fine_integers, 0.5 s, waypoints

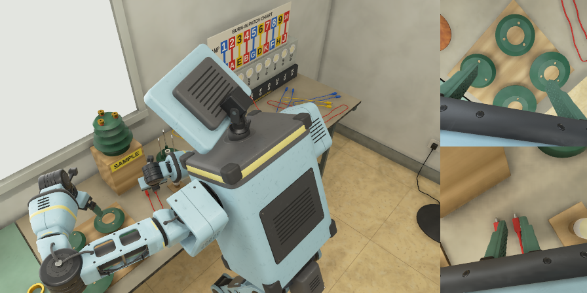R 499 134 44, 48 -16 -86, -30 -95 1, 22. L 440 434 207, 12 -20 -97, -85 -53 1, 110. Base. Camera -432 550 1163, 55 -49 -68, -68 -73 -3
49930,13370,4369,29202,-4487,7854,2169,43977,43438,20679,26307,-14468,3073,11000,0,0,0

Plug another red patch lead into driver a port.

49483,13149,1660,29255,-4300,7892,2169,43973,43427,20686,26308,-14470,3067,11000,3,-15,0
